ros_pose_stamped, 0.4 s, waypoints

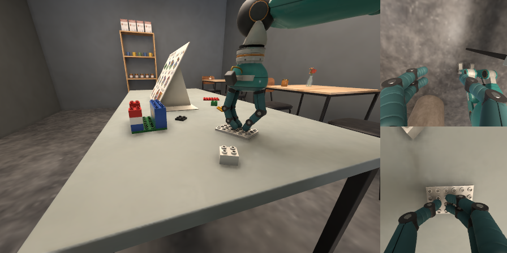R 438 -310 26, -1 0 -100, 94 35 -1, 7, tips 0 -13 146, 12 12 145, -12 11 147. L 331 391 195, 0 0 -100, 0 -100 0, 60, tips 0 39 145, 12 -38 147, -12 -38 147. Base. Camera 171 -39 151, 85 -39 -35, -42 -91 0
right_pose: {position: {x: 0.4384, y: -0.3103, z: 0.0262}, orientation: {x: -0.568, y: -0.823, z: 0.002, w: 0.002}}
right_gripper: {position: 0.0070}
right_thumb: {thumb_x: 0.0000, thumb_y: -0.0127, thumb_z: 0.1460}
right_index: {index_x: 0.0115, index_y: 0.0117, index_z: 0.1454}
right_middle: {middle_x: -0.0115, middle_y: 0.0111, middle_z: 0.1471}
left_pose: {position: {x: 0.3306, y: 0.3913, z: 0.1952}, orientation: {x: 1.000, y: 0.001, z: 0.000, w: 0.001}}
left_gripper: {position: 0.0604}
left_thumb: {thumb_x: 0.0000, thumb_y: 0.0393, thumb_z: 0.1453}
left_index: {index_x: 0.0115, index_y: -0.0382, index_z: 0.1466}
left_middle: {middle_x: -0.0115, middle_y: -0.0382, middle_z: 0.1466}
base: {forward: 0.0000, left: 0.0000, turn_left: 0.000}

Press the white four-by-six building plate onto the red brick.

right_pose: {position: {x: 0.4461, y: -0.2991, z: 0.0631}, orientation: {x: -0.542, y: -0.841, z: 0.002, w: 0.002}}
right_gripper: {position: 0.0000}
right_thumb: {thumb_x: 0.0000, thumb_y: 0.0054, thumb_z: 0.1376}
right_index: {index_x: 0.0115, index_y: 0.0026, index_z: 0.1423}
right_middle: {middle_x: -0.0115, middle_y: -0.0046, middle_z: 0.1408}
left_pose: {position: {x: 0.3302, y: 0.3912, z: 0.1955}, orientation: {x: 1.000, y: 0.001, z: 0.000, w: 0.001}}
left_thumb: {thumb_x: 0.0000, thumb_y: 0.0391, thumb_z: 0.1454}
left_index: {index_x: 0.0115, index_y: -0.0389, index_z: 0.1465}
left_middle: {middle_x: -0.0115, middle_y: -0.0389, middle_z: 0.1465}
base: {forward: 0.0001, left: 0.0000, turn_left: 0.000}
